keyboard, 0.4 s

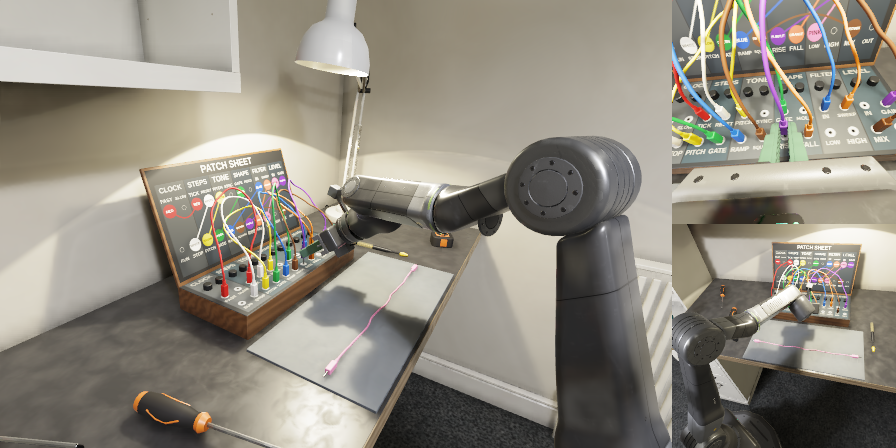R -50 348 778, -69 61 39, 49 0 87, 10. Camera 1183, 2 33 94, 100 -5 0

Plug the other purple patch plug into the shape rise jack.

> f8 x10
